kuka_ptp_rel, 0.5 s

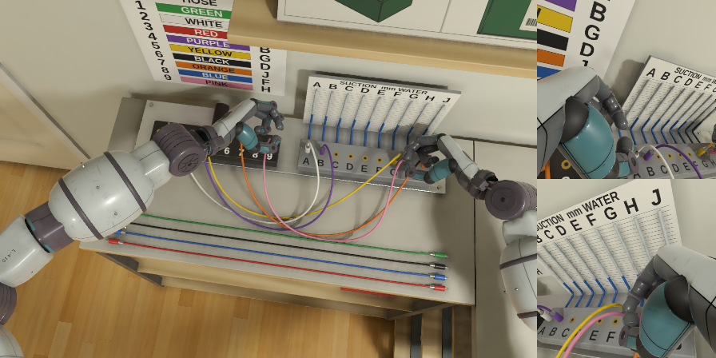R joints 110 52 -75 74 118 -40 22, 939 -252 87, -4 80 -60, 100 2 -5, 0, tips 22 49 134, 28 64 136, 9 56 78. L joints 125 43 -95 86 99 -22 58, 935 45 142, 1 -82 -57, -100 -2 1, 3, tips 24 -41 133, 27 -75 135, 8 -54 93. Torso joints 292. Base. Camera 478 -9 1094, 34 6 -94, 16 -99 -1

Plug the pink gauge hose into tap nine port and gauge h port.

R: PTP_REL {A1 -0.21, A2 -0.18, A3 0.09, A4 -0.22, A5 0.00, A6 0.07, A7 -0.20}
L: GRIP(3.6)
